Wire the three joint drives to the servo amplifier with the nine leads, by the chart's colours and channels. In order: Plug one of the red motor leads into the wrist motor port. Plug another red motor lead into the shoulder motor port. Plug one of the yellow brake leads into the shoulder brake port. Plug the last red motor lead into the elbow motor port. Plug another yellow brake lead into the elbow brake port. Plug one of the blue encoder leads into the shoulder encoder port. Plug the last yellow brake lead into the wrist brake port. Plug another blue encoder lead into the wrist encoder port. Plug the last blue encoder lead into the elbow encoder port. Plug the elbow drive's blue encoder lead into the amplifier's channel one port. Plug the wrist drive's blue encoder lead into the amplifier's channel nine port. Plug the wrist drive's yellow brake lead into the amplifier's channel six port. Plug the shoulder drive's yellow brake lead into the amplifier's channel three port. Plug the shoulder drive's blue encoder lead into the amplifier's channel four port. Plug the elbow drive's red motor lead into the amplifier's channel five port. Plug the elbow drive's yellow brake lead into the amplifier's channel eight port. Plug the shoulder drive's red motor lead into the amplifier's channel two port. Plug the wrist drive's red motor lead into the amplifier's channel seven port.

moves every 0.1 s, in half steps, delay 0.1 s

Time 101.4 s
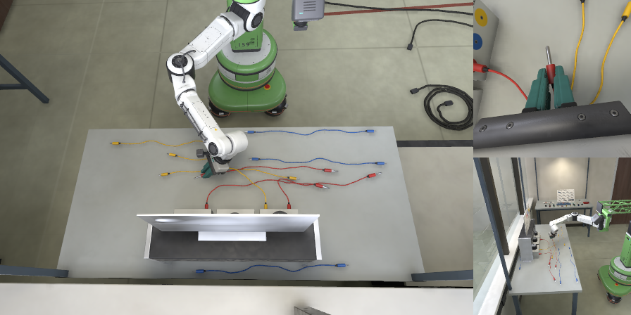C567 R458781353447582478462500592012e441717431

R569480476500442500500
R569486476500442500500
R571490475500442500500
R572496476499442499500
R572502479499442499500
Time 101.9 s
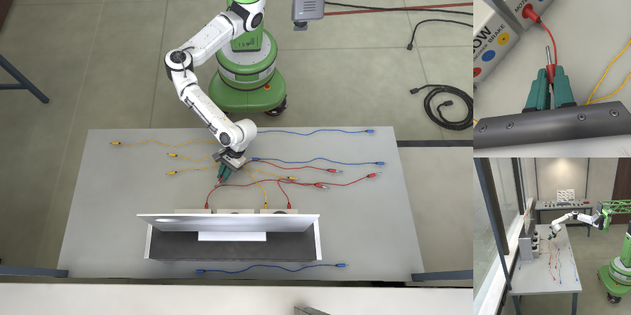C567 R477776346465582454420499560012e441713432

R571508480500442500500
R571512477500444500500
R562522461501450499500
R550530445500460497500
R529530445499476499500
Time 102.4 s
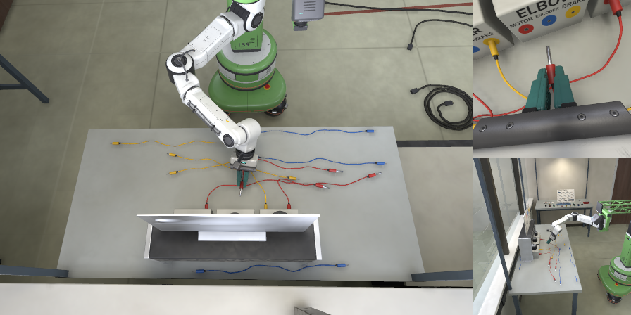C567 R495779339492582443401499513012e442718430

R511524458
R499514477500498500500
hold
hold
hold
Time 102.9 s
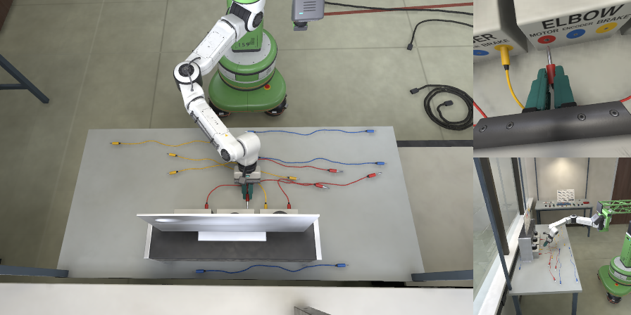C567 R499784330499582443400500501012e447723427

R500500500
R500500494
R502500490
R501500489
R501500489
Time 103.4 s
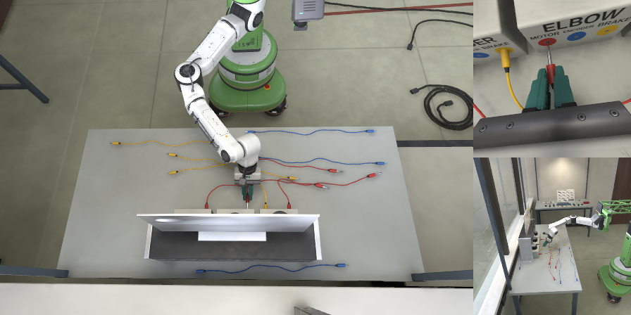C567 R499784329499582443400500502012e448723426

R499500490
R499498490
R499498493
R502500493
R499500493
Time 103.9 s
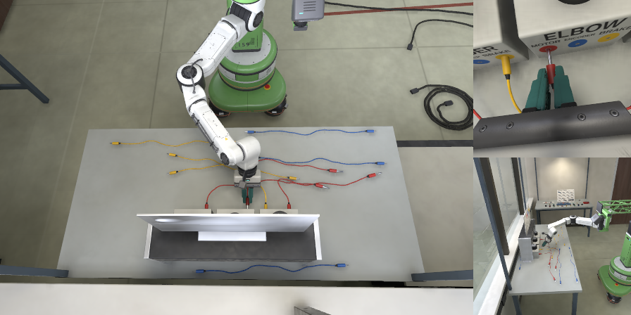C567 R499784326499582443400500502012e450724425

R501498492
R499498490
R501498489
R499500487497500500500
R500500484
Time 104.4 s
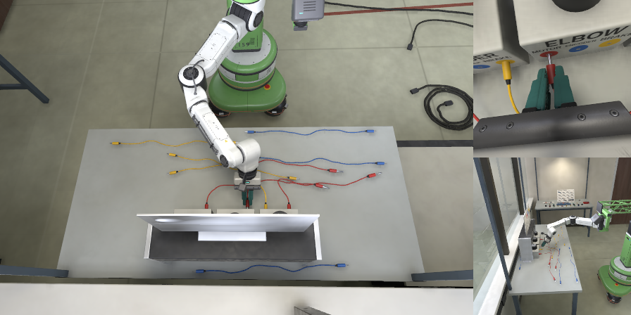C567 R499784324499582443400500502012e452724424

R499498487
R500498484
R500498482
R500498479
R500498482
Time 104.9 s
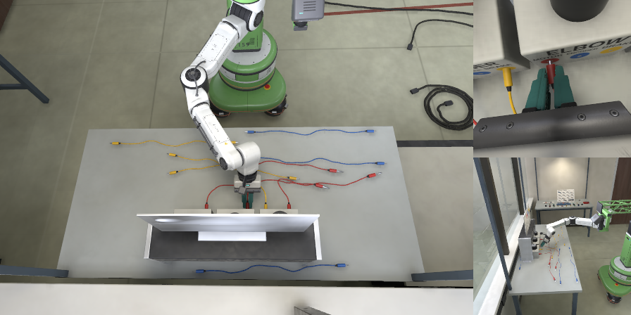C567 R499784321499582443400500502012e453725423

R500498484
hold
R499498493
R500498497
R500498503
hold
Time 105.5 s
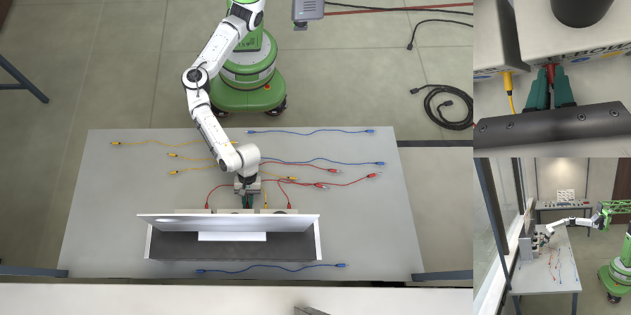C567 R499784320499582443400500502012e455725422

hold
R500498503500500500512
hold
hold
hold
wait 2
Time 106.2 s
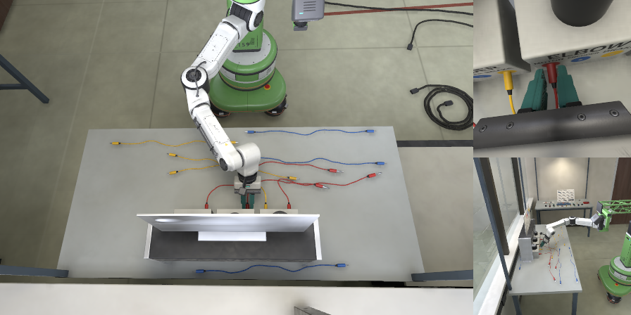C567 R499784320499582442400500502024e454725422

R500496503
R502476517500498500500
R507458532500494500500
R522456542500476500500
R538470546501458499500
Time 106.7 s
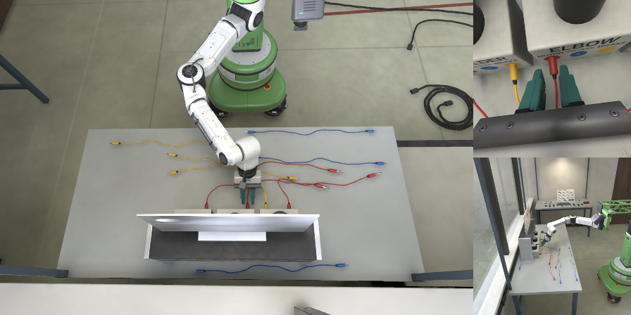C567 R500778325501581442400500498024e451722424

R547484544501446499500
R552494537500442500500
R552500534500442500500
R550502536500442500500
R547500535500444500500
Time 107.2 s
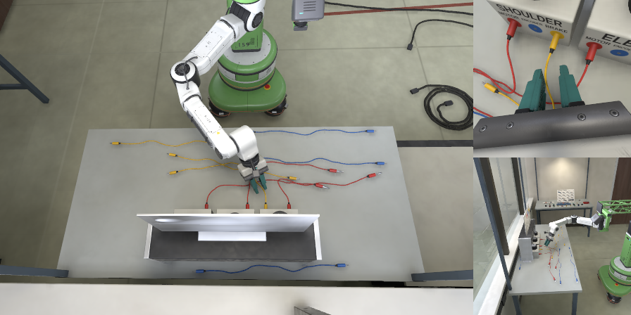C567 R512776335526582449411500455024e444725429

R549500537500444500500
R549500537500442500500
R547500538500442500500
R547500538500442500500
R546502537501444499500
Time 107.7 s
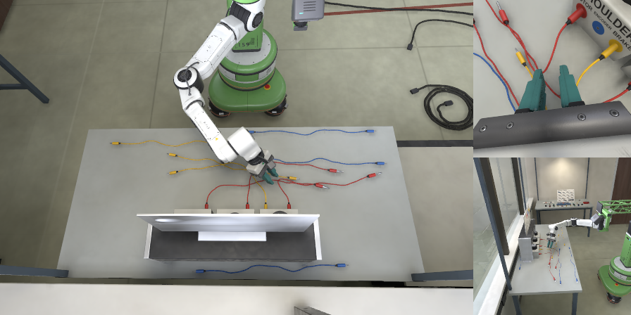C567 R525776346549582471450499413024e446733429

R545516535501446499500
R542532532500454500500
R531540520500470500500
R518538508
R508524501500498500500
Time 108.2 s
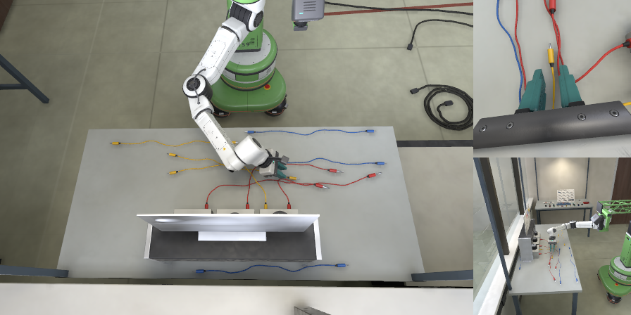C567 R535782353557582493487500401024e454740425

hold
R500500500
hold
hold
R499498501500504500500
R498498504500508500500
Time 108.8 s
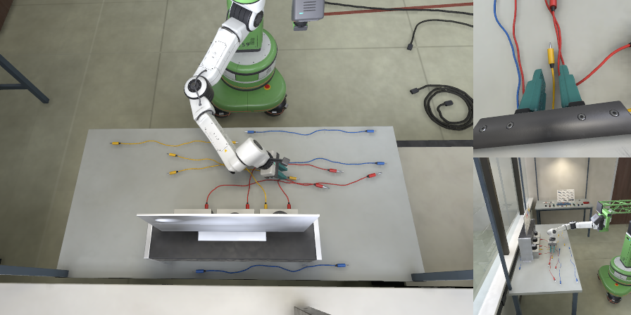C567 R536785353557582492487500401024e454742424

R498500504500510500500
R499500501500510500500
R499498501
hold
hold
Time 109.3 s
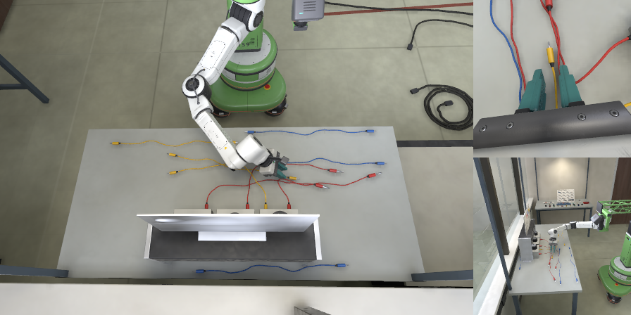C567 R536785354556582489480500402024e452741426

hold
R519500497500500500490
R539502495
R557504492
R566506490
R574508490
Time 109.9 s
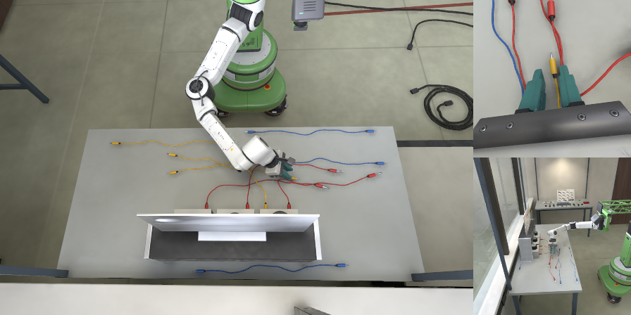C567 R543785353556582489480500402024e457741423

R570510491
R550522493
R526536496
R510536499
R503524500499500501504
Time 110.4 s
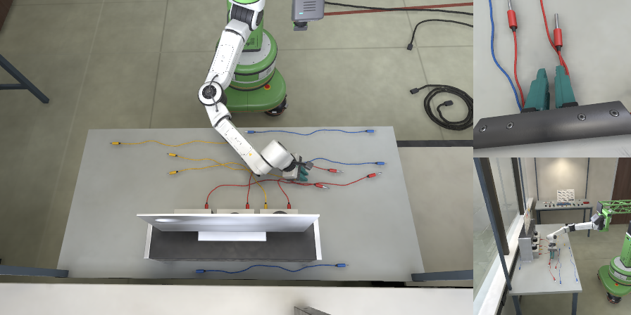C567 R557790351556582489480500402014e468743418

R499512496
R496504490
R498500491
R497498497
R489498502
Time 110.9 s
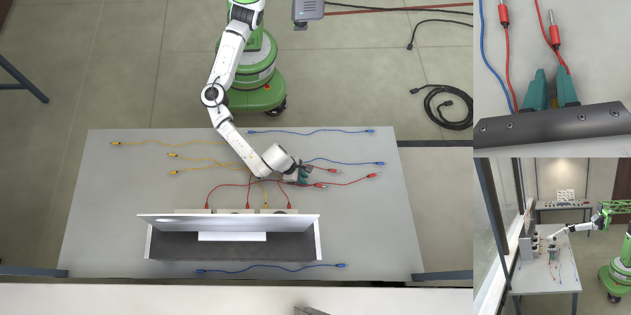C567 R558794350556582488480500402019e470744418

R476500506
R467500508
R464500508
R464500508
R467500508
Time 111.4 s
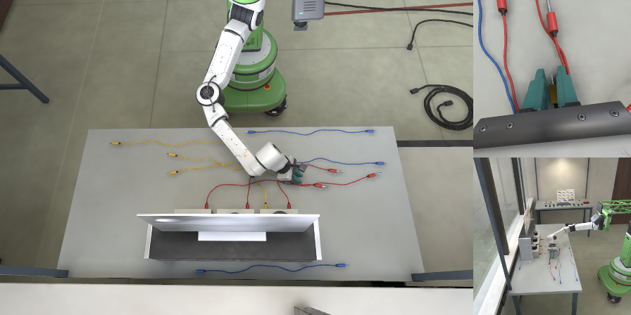C567 R551794351556582488480499402018e465745420

R473500505
R481500503
hold
hold
R500500500500500500500
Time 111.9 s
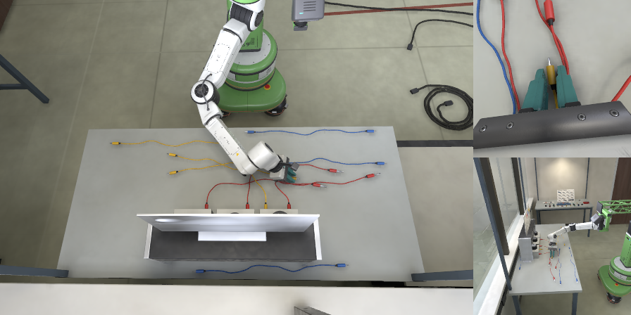C567 R546794352556582488480500402018e460745422

R499500501500500500482
hold
hold
hold
hold
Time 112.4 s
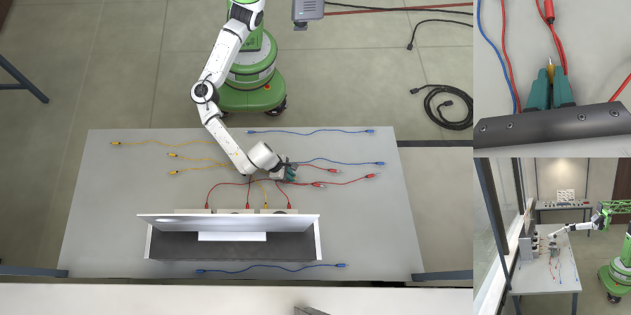C567 R545794352556582488480500402011e460746423

hold
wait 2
R499472499500502500500
R492444497500506500500
R462428491500522500500
R433430485500540500500
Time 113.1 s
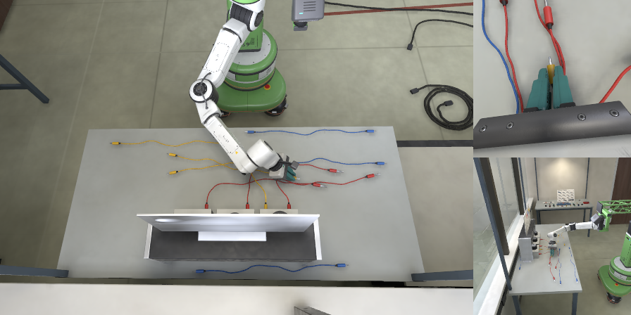C567 R544788351556582487478500402010e459742422

R412436479500552500500
R408448477500554500500e441462536
R405460477500556500500e447464536
R405468477500556500500
R404480479500556500500
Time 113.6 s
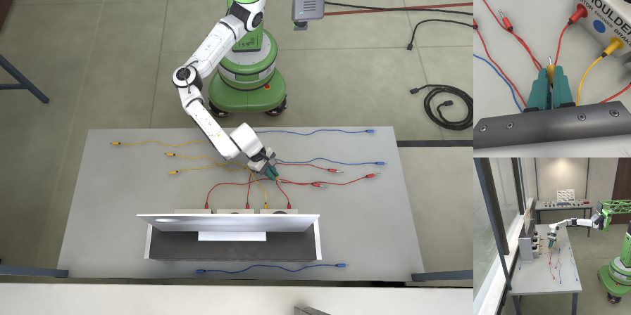C567 R523773346545582464438500422010e444731430

R402492477500556500500
R401504478500558500500
R402516480500558500500
R401524481500556500500
R404530479500554500500
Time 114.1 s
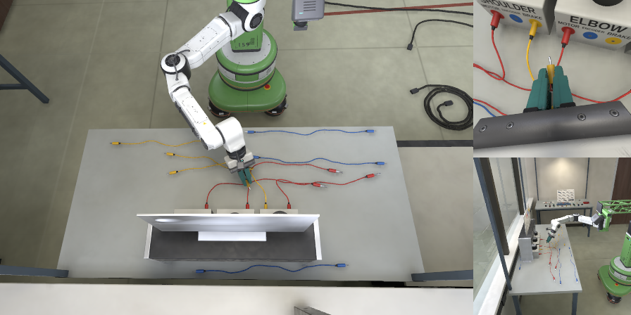C567 R496772340521582446407500464010e435723437

R416536462499548501500
R435542448500538503500
R465536448501522501500
R488526460
R499514477
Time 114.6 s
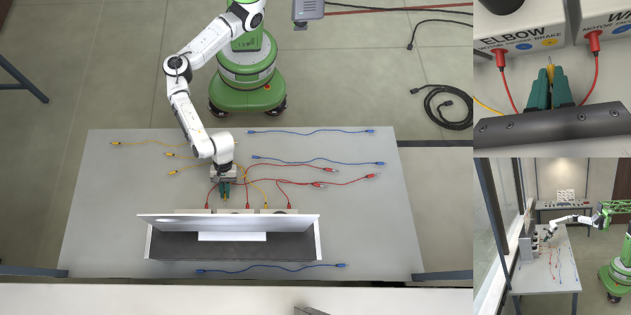C567 R477782329499582443400500501010e438724435

hold
hold
hold
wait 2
R501498499
R500500494499500499500
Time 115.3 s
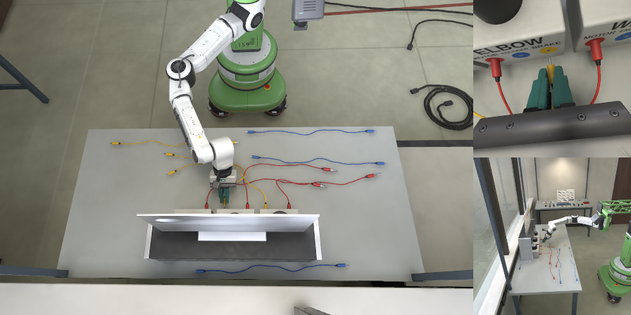C567 R477784326499582443400499501010e440726433

R502502490
R501502489
R501500489
R499498490
R502498490
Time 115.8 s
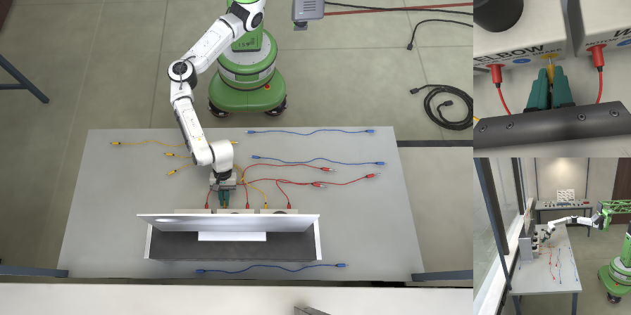C567 R477784324499582442400500501010e441726431

R501498492
R501498492
R501498492
R501498489
R501498486
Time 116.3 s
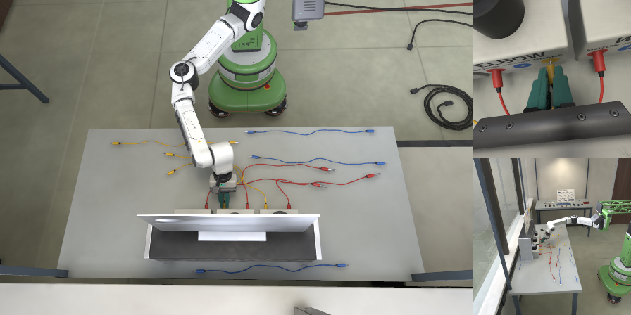C567 R477784322499582443400500502010e443727430

R500498484
R501498483
R501500483
hold
R502498496
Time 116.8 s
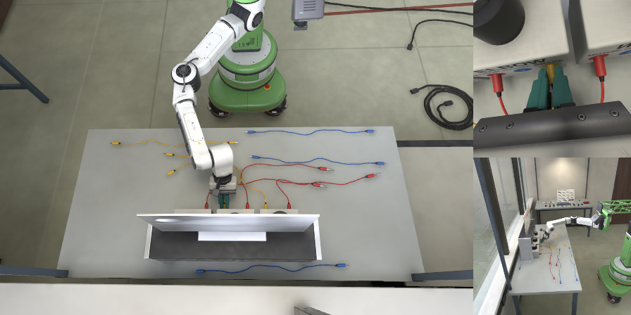C567 R477784320499583444400500502010e445727429

R500498500
R501498501
hold
hold
R501498501500500500514
hold
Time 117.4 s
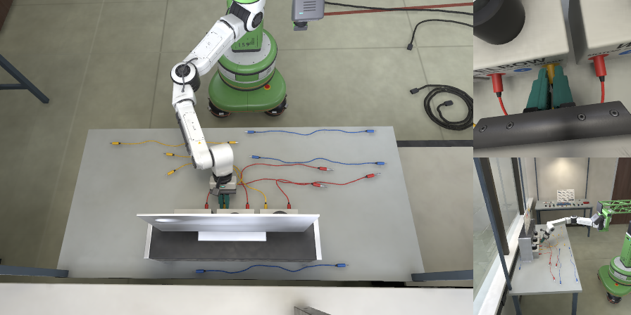C567 R477784320499582442400500502010e444727429

hold
hold
hold
hold
R500494506
R502474520
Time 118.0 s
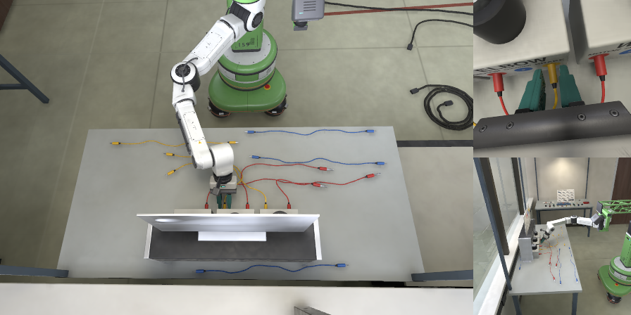C567 R477784320499582442400500502024e444727429

R506456537500508500500
R522456552500526500500
R537470560501544499500
R547486560501554499500
R548496557500558500500
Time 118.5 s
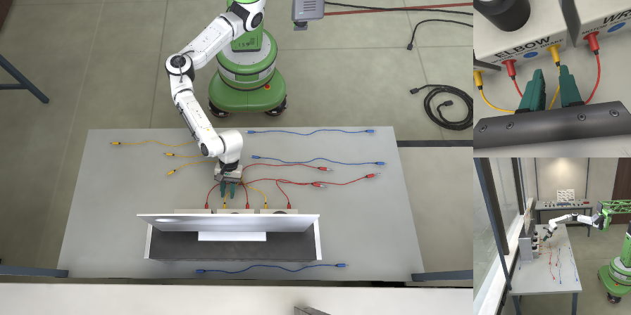C567 R481776331489582443402500519024e441718432

R551500554500560500500
R549500555501560501500
R552500556503560500500
R552500558501560499500
R552502558500560500500
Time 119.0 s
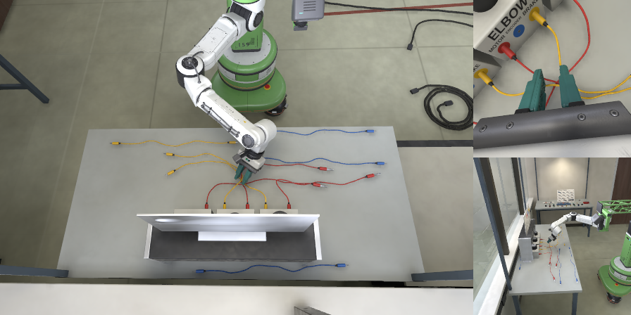C567 R494775346462582457425501567024e453712423

R555502559501560501500
R555502559503558500500e574490466
R556500560503558500500e577470472
R555498559501560501500e576464478
R555504559500558500500e572470482
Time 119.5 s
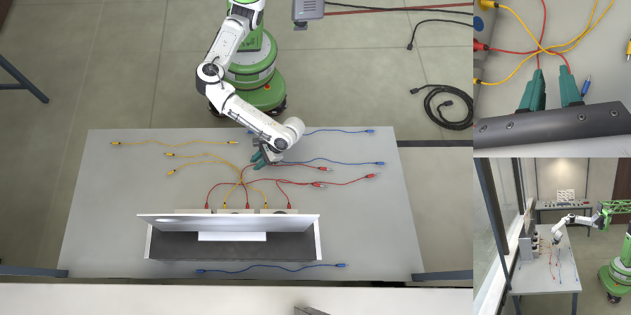C567 R508776361446582482470501595024e471710415

R549516555500554500500e563478487
R540530548501546499500e552490489
R519540531501530499500e529504493
R502538514501514499500e510510496
R497524505e499512499
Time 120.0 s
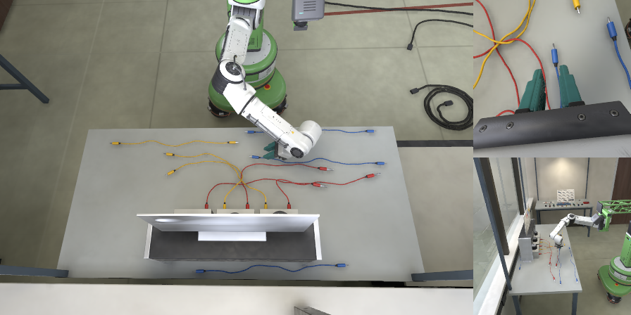C567 R519781374443582507513501599024e486706411

R499508501
R500502500500500500500
hold
R497500500
R486506502
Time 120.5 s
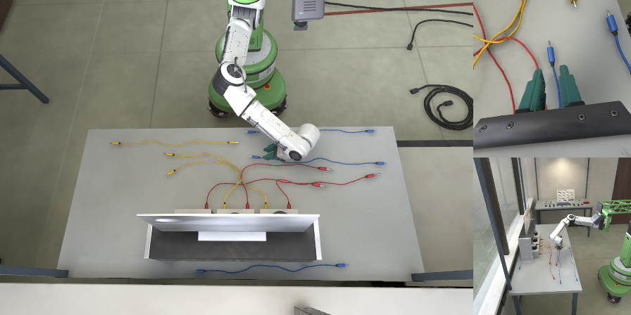C567 R518785375444582508515500599024e486708411

R476514506
R466522506
R463526506
R468528507
R480526504
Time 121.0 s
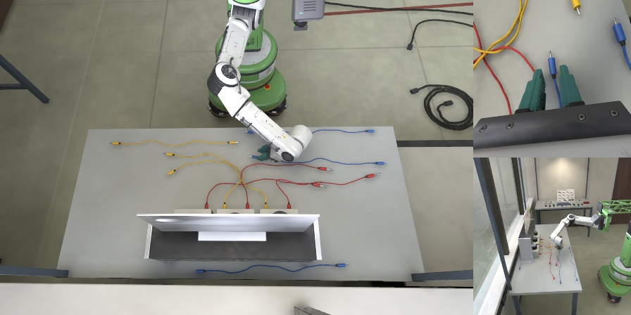C567 R511789376444582508515500599024e480709412

R487520501
R493514501
hold
hold
R500500500500500500476
